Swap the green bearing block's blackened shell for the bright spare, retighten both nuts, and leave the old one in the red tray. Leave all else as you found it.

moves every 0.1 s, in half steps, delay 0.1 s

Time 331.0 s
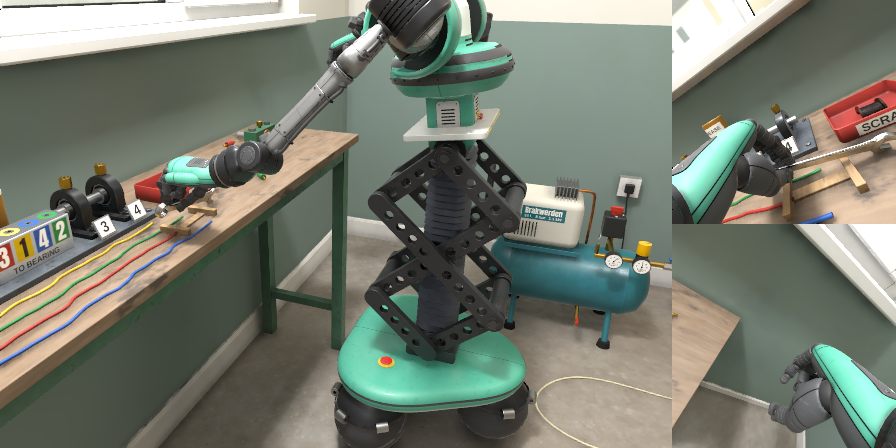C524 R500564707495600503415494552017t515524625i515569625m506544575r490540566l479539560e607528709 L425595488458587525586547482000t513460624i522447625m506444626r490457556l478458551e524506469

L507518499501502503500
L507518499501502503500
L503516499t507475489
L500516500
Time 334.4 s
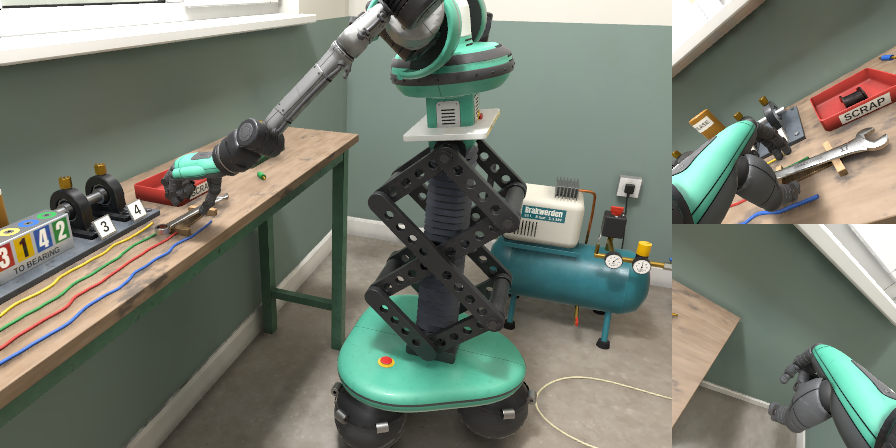C524 R500564707495600503415494552017t515524625i515569625m506544575r490540566l479539560e607527709 L431595490475595517593529477036t515479624i523428626m506427625r490460566l479461560e525499471

L524496527481500469500
L524498527482500471500
L517498523485500478500
L512498516490500485500
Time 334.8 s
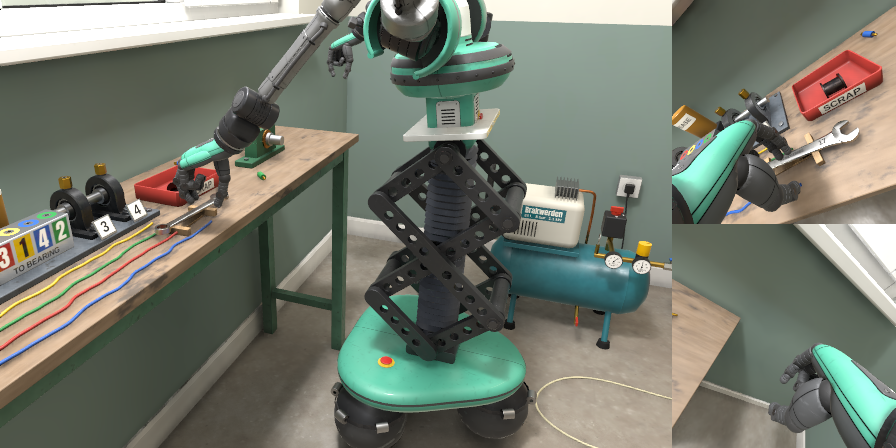C524 R500564707495600503415494552017t515524625i515569625m506544575r490540566l479539560e607527709 L437594494495600503597506476036t515479624i523427626m506427625r490460566l479461560e519486477

hold
L502500501499500497500
hold
hold
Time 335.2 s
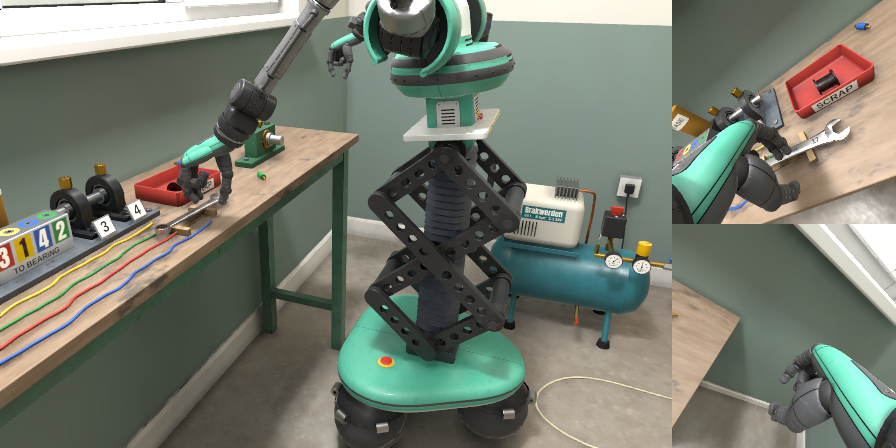C524 R500564707495600503415494552017t515524625i515569625m506544575r490540566l479539560e607528709 L438594496500600500597500476036t515479624i523427626m506427625r490460566l479461560e514481482

L494502503500504500500
L485504506500508500500
L476508507500514500500
L469512510500516500500
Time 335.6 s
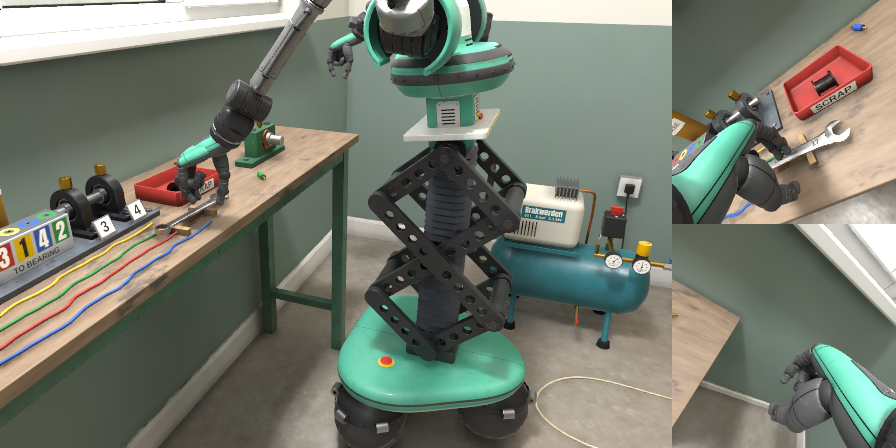C524 R500564707495600503415494552017t515524625i515569625m506544575r490540566l479539560e607528709 L436595496500600500596500472036t515479624i523427626m506427625r490460566l479461560e511481483

L468514512500516500500
L473516512500516500500
L483520506
L492522502502504501500
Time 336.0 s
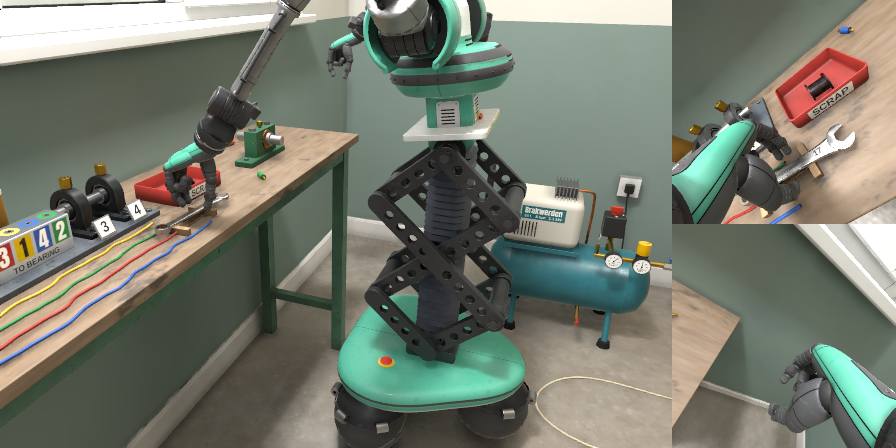C524 R500564707495600503415494552017t515524625i515569625m506544575r490540566l479539560e607528709 L429598499501600500592499461036t515479624i523427626m506427625r490460566l479461560e501482487

L497522501
L500522500
L500518500
L498512499
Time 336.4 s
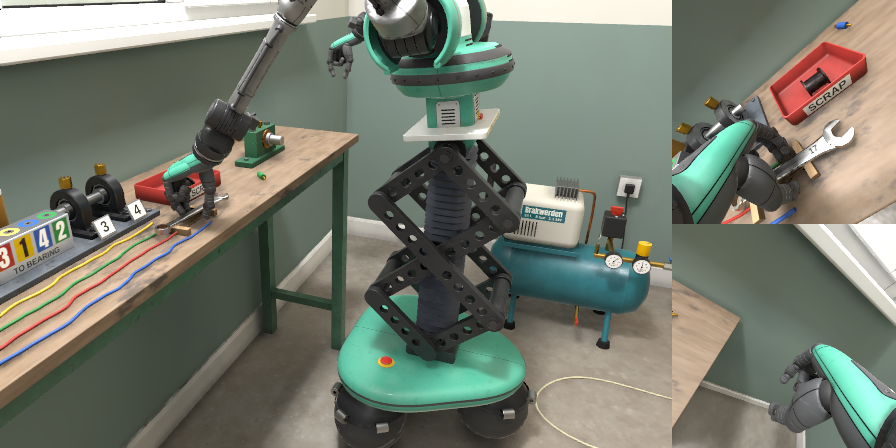C524 R500564707495600503415494552017t515524625i515569625m506544575r490540566l479539560e607528709 L429603499500600501592500460036t515479624i523427626m506427625r490460566l479461560e500487485

hold
L501504498
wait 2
L500494500
L502486501
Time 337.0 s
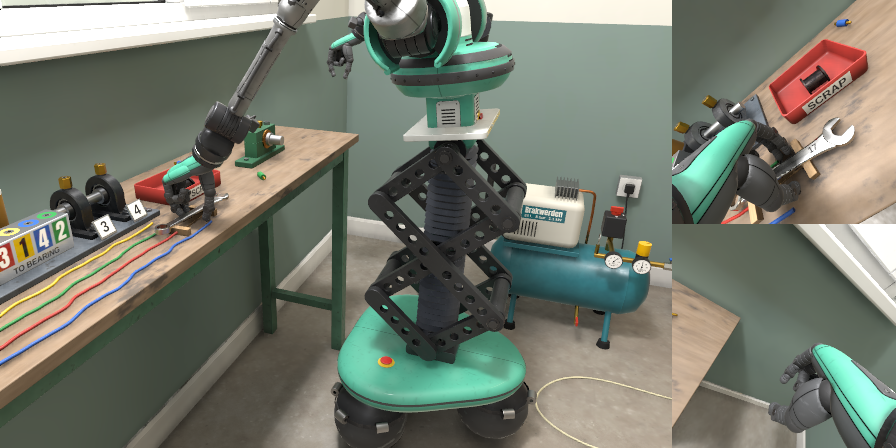C524 R500564707495600503415494552017t515524625i515569625m506544575r490540566l479539560e607528709 L429604499500600500592500460037t516479624i523427626m506427625r490460566l479461560e499487484

hold
L501494498
hold
hold
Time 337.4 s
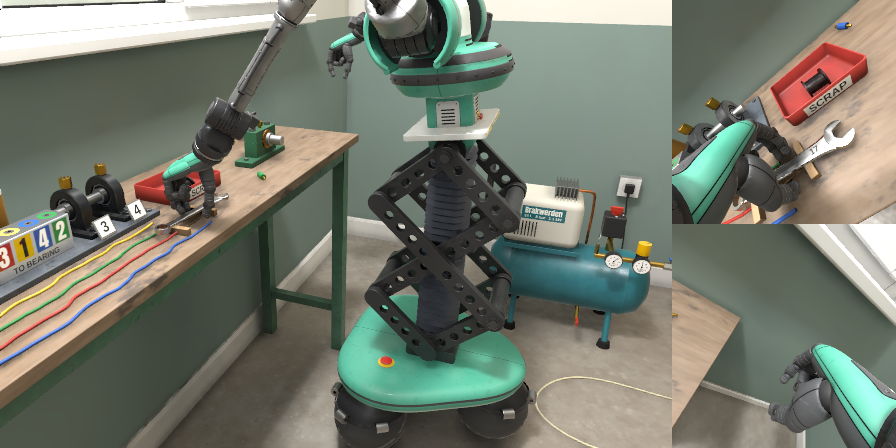C524 R500564707495600503415494552017t515524625i515569625m506544575r490540566l479539560e607528709 L429602499500600500592500460037t515479624i523427626m506427625r490460566l479461560e500486485

Lt500497500i500504500m500503500
Lt500495500i500506500m500505500
Lt500495500i500506500m500505500
Lt500496500i500506500m500505500
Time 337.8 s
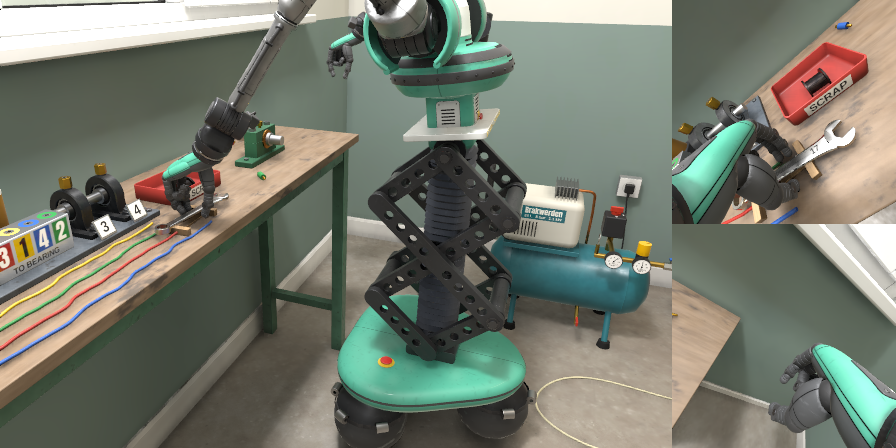C524 R500564707495600503415494552017t515524625i515569625m506544575r490540566l479539560e607528709 L429602499500600500592500460029t515476624i523432626m506431625r490460566l479461560e500486485

Lt500496500i500506500m500505500
Lt500496500i500506500m500505500
Lt499496500i500507500m500505500
Lt499496500i500502499m500505500
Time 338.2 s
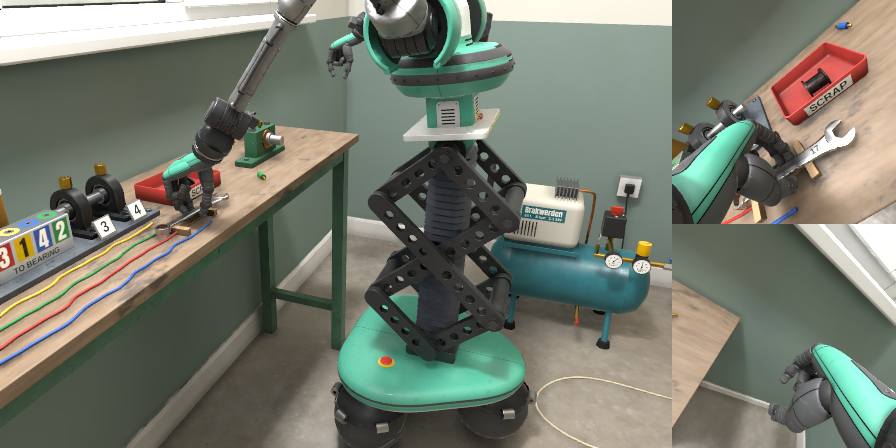C524 R500564707495600503415494552017t515524625i515569625m506544575r490540566l479539560e607528709 L429602499500600500592500460018t516471624i523439626m506437625r490460566l479461560e500486485

Lt500496500m500505500
Lt500501500m500506500
Lt500494498i500506499m500503498r500500499
Lt501488496i499508498m499505496r500500497l500500498
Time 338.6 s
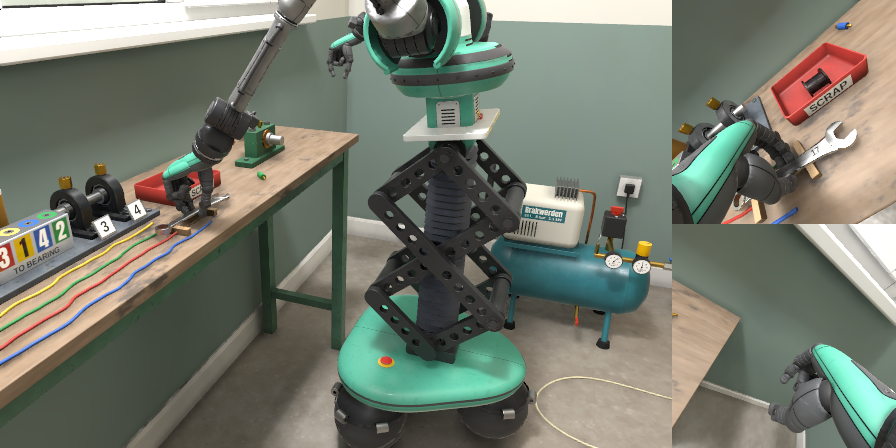C524 R500564707495600503415494552017t515524625i515569625m506544575r490540566l479539560e607528709 L429602499500600500592500460015t515471625i524440625m507441626r490460566l479461560e500486485

Lt502482494i499509497m499506496l501500497
Lr500500497
Lt501484495r500500497l501499497
Lr500500497
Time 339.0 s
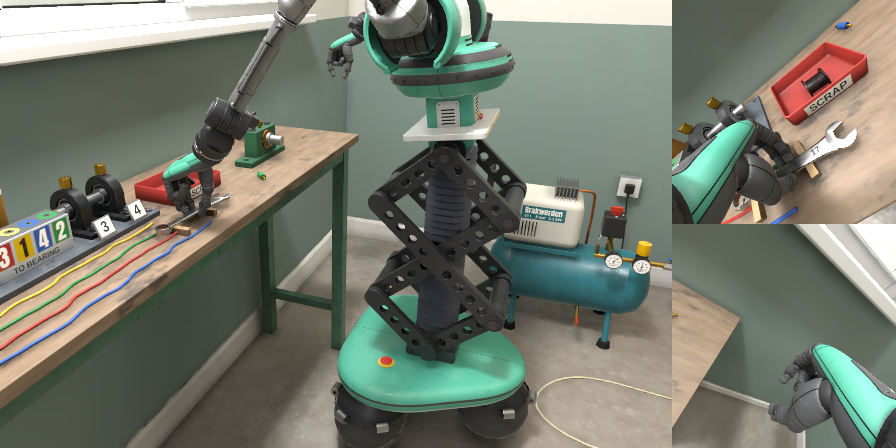C524 R500564707495600503415494552017t515524625i515569625m506544575r490540566l479539560e607528709 L429602498500600500592500460013t515469624i524441625m506441625r490460563l479461557e500486485

Lr500500497l500500498
L500498500497500501500r500500497l500500498
L500494500494500503500
L501490503490500506500i498509497r500499498l500499498
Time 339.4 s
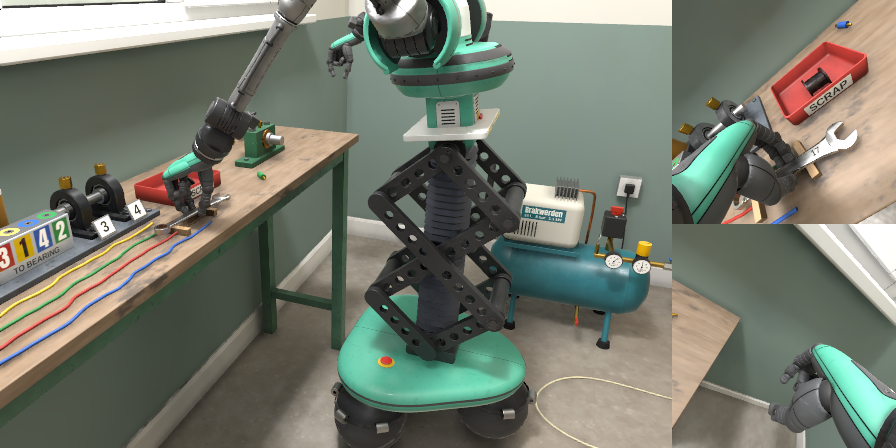C524 R500564707495600503415494552017t515524625i515569625m506544575r490540566l479539560e607528709 L429602498500600499592500460013t515469624i524441625m506441625r490460559l479460554e500486485

L503482504
L503474504497500501500
L504468509498498499500r500499498l500499499
L510468524
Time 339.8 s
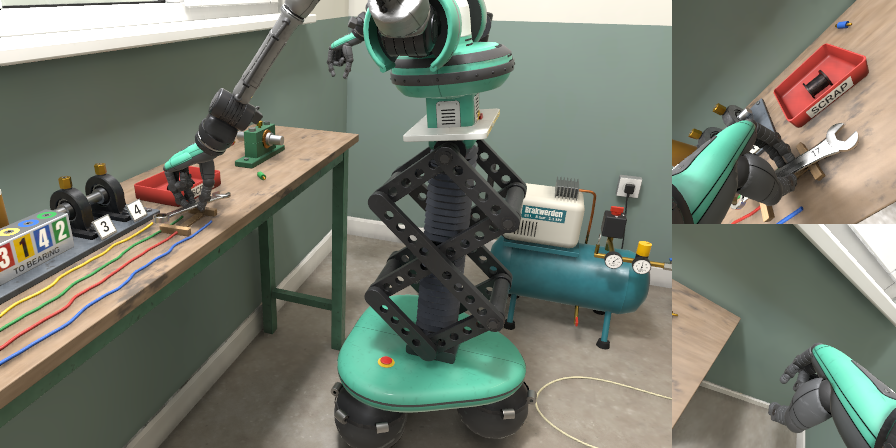C524 R500564707495600503415494552017t515524625i515569625m506544575r490540566l479539560e607528709 L429598499498600495592500460013t515469624i524441625m506441625r490459558l479460552e503484484

L521476544500494500500
L529486562500490500500r499498499l500499499
L532492573500488500500
L533494576500486500500e533542466
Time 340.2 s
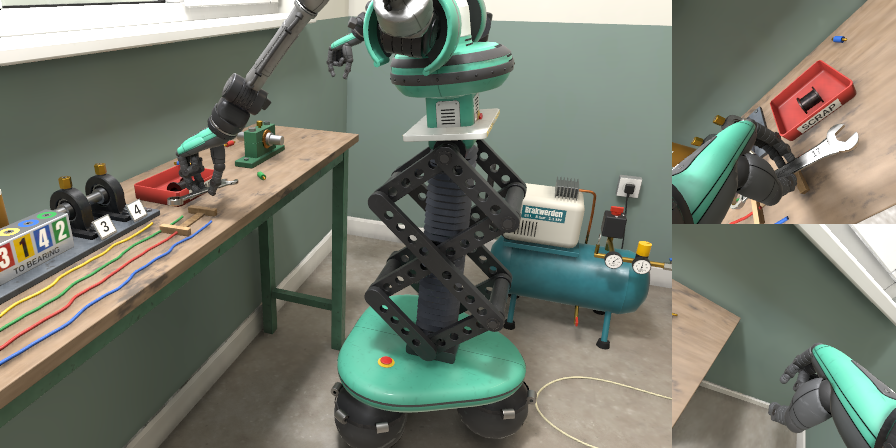C524 R500564707495600503415494552017t515524625i515569625m506544575r490540566l479539560e607528709 L434594511498600494594500467013t515469624i524441625m506441625r490457556l478458551e512486479

L531492579501482498500e516542475
L527490579501478498500e502544480
L521486581500470500500e485552485
L517482580500464500500
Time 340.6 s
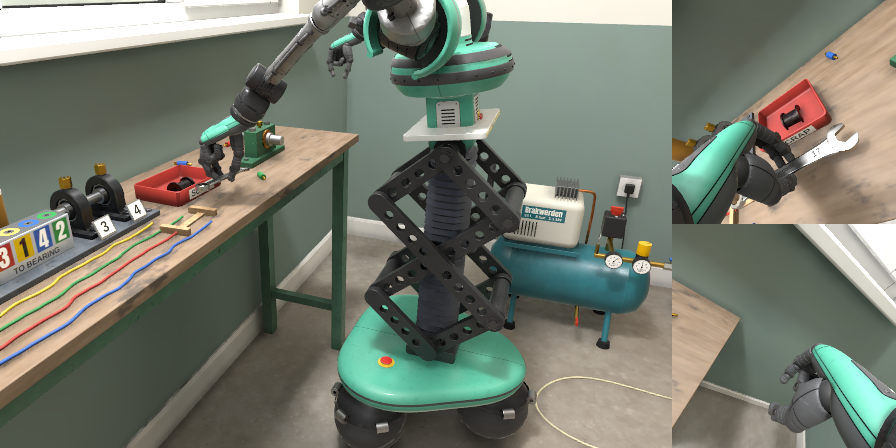C524 R500564707495600503415494552017t515524625i515569625m506544575r490540566l479539560e607528709 L439592526499600495598500480013t515469624i524442625m506441625r490457556l478458551e514493475

L515482579501460498500
L516480578499460497500
L522480574498458499500
L531476572498456499500
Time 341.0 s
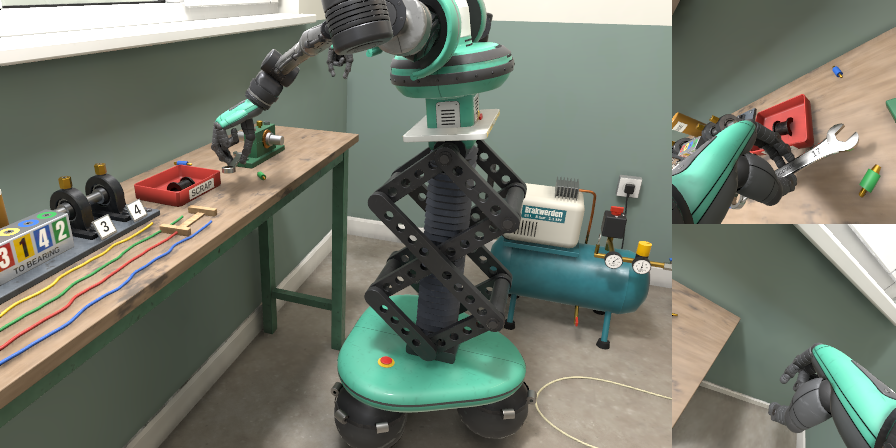C524 R500564707495600503415494552017t515524625i515569625m506544575r490540566l479539560e607528709 L443588544501600495600500508013t515469624i524442625m506441625r490457556l478458551e505510474

L541474571500454500500
L548474566501456498500e435632578
L539480549498468499500e445576570
L524486534498480499500e453520547
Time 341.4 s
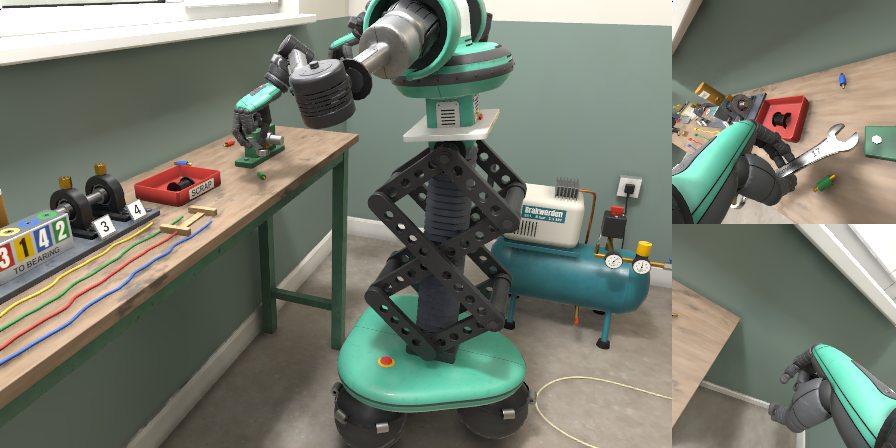C524 R500564707495600503415494552017t515524625i515569625m506544575r490540566l479539560e607528709 L451582558502600496592500539013t515469624i524442625m506441625r490457556l478458551e492541485

L519492524499486497500e454470529
L518492521499488497500e451440523
L517490519499486497500e452426524
L517492519501486498500t503484496i498510497e459434528
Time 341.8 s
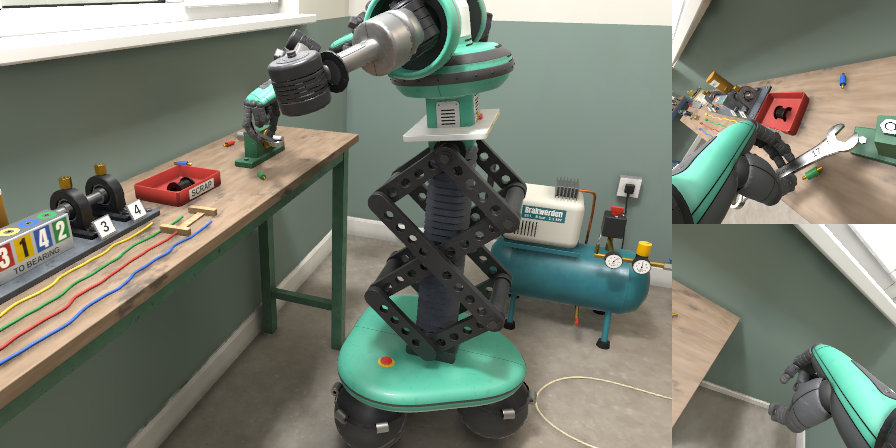C524 R500564707495600503415494552017t515524625i515569625m506544575r490540566l479539560e607528709 L455581564503600495587500549013t515469624i524442625m506441625r490457556l478458551e482538493

L519488524501484498500e459434541
L529486534501478498500e451424559
L536480543499470497500e447420578
L532488541498472499500e458436580
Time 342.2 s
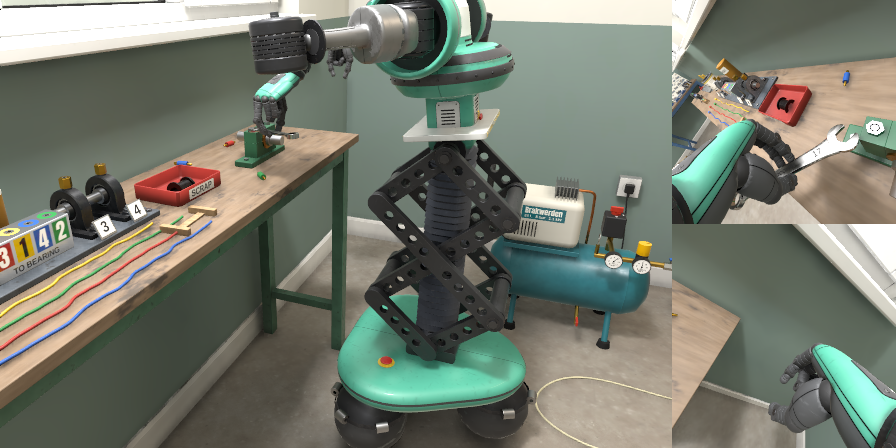C524 R500564707495600503415494552017t515524625i515569625m506544575r490540566l479539560e607528709 L460578570503600496579500561013t515469625i524442626m506441625r490457556l478458551e472523501

L524502534498478499500e471462564
L516514520501486498500e485482540
L507518508t502484495m500505498e494490519
L502514501e498494503
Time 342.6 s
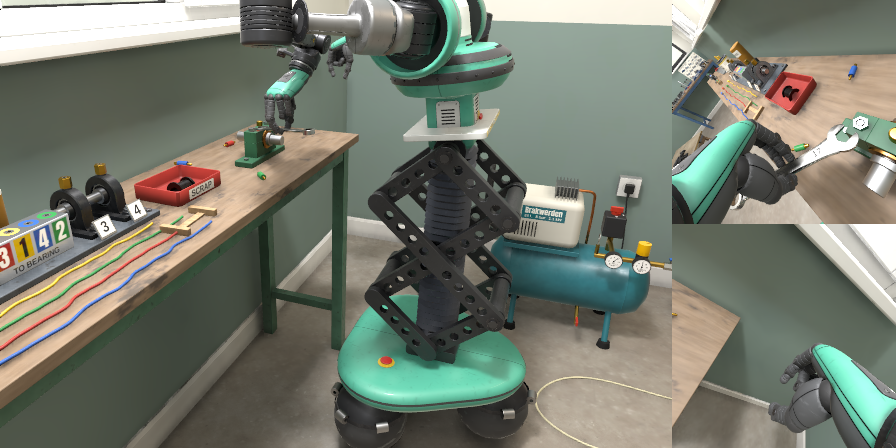C524 R500565707495600503415494552017t515524625i515569625m506544575r490540566l479539560e607528709 L465579576504600496570500571013t515469625i524442626m506441625r490457556l478458551e465514515

L500506500e500496500
hold
hold
hold
L499506502500492500500e497494510
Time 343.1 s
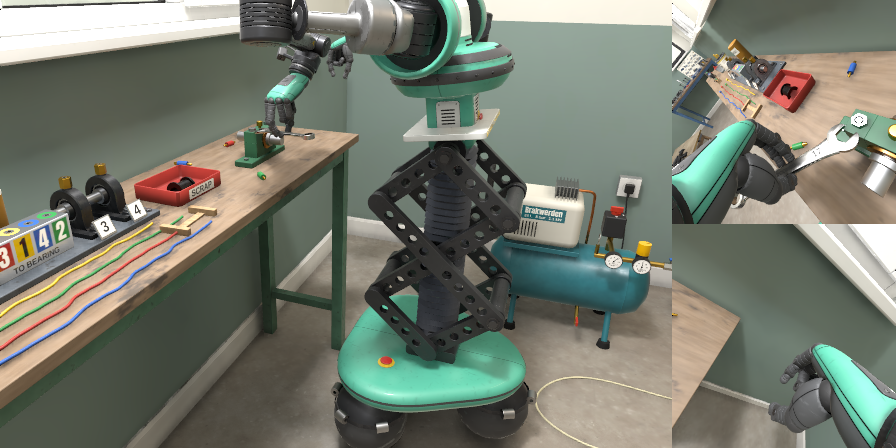C524 R500564707495600503415494552017t515524625i515569625m506544575r490540566l479539560e607528709 L465581576504600496570500571013t515469625i524442626m506441625r490457556l478458551e465513515

L500514504500486500500e494486522
L500516504500488500500e495484525
L499512502500494500500e498488512
hold
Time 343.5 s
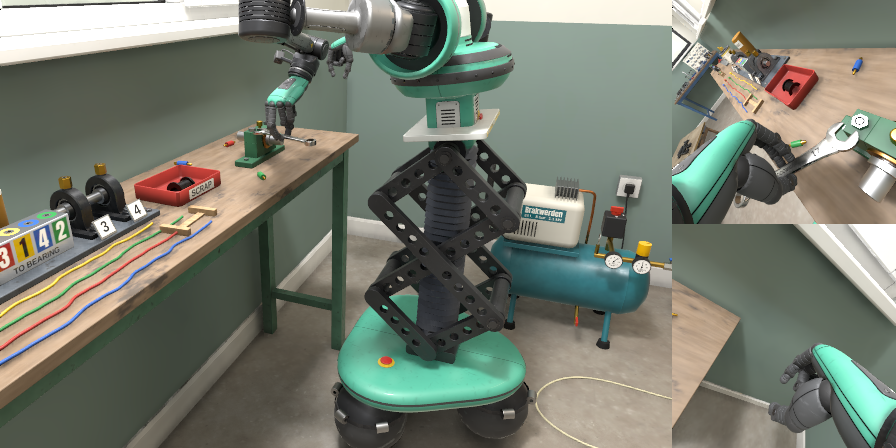C524 R500564707495600503415494552017t515524625i515569625m506544575r490540566l479539560e607528709 L465583577504600496565500576013t515469624i524442626m506441625r490457556l478458551e464511519

hold
hold
hold
L499498502498504499500i498511496
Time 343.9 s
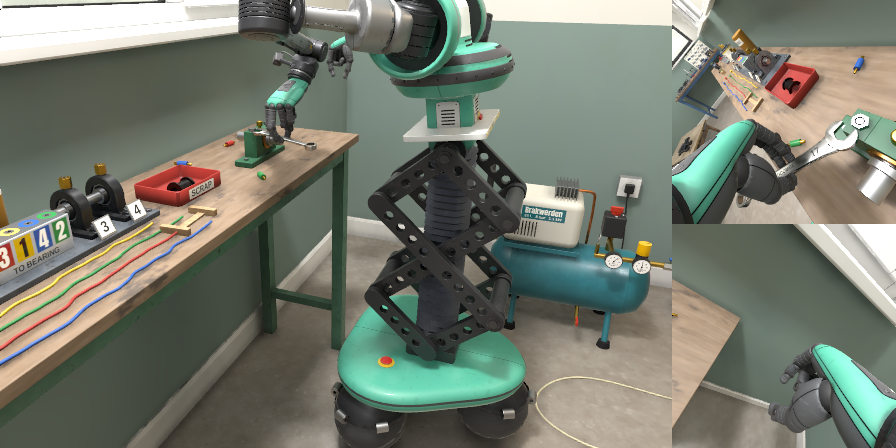C524 R500564707495600503415494552017t515524625i515569625m506544575r490540566l479539560e607528709 L464584577504600497564500577013t515469624i524442626m506441625r490457556l478458551e464510519

L496496503498510499500e502486505
L495496504e502476505
L494496506e501480507
L490498501500504500500e502486501
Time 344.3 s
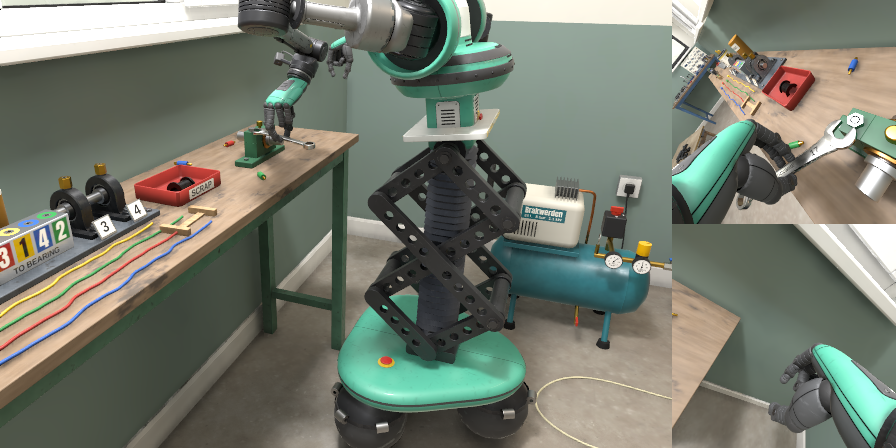C524 R500564707495600503415494552017t515524625i515569625m506544575r490540566l479539560e607528709 L464584577505600496568500574013t515469625i524442626m506441625r490457556l478458551e464508520

L485500494502510501500e507492488
L478498490502520501500e511496472
L473496487501528503500
L471498486501532503500t505484495
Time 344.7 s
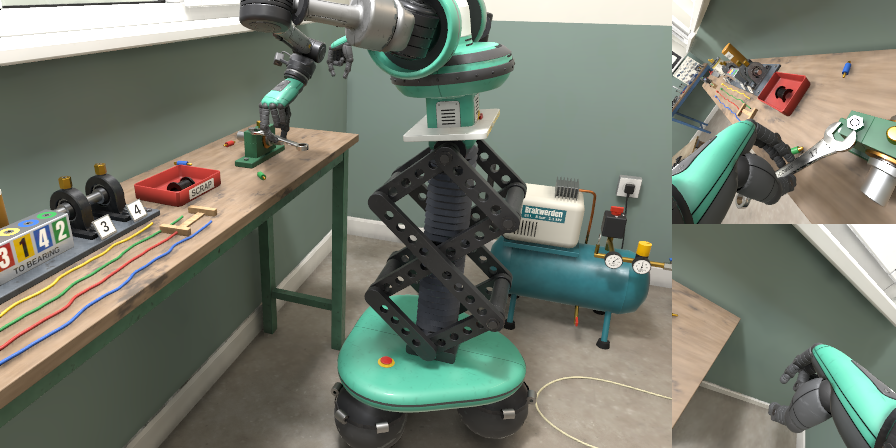C524 R500564707495600503415494552017t515524625i515569625m506544575r490540566l479539560e607528709 L461584575504600495575500567013t513469624i524442626m506441625r490457556l478458551e466506517

L470498488502534501500
L468498491502534501500
L469498494501532503500e520510456
L479498500501522503500
